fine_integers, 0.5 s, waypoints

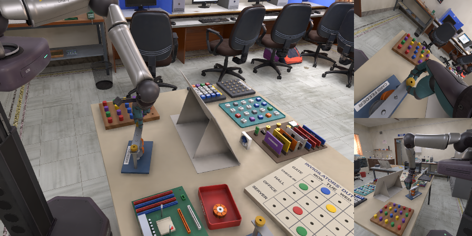R 460 115 129, 0 0 -100, -35 94 0, 20, tips 15 28 124, 24 63 126, 6 62 125, -10 43 56, -22 42 51. Camera 604 -729 749, 1 82 -57, 100 1 4
45975,11539,12870,5644,-30902,0,1956,1530,2796,12410,2374,6258,12574,649,6245,12489,-980,4282,5573,-2151,4156,5128

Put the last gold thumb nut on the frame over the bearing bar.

45995,11521,12895,2923,-31275,-6,487,1772,4280,12005,2171,5221,12259,636,5680,12274,-995,4266,5562,-2111,4157,5138
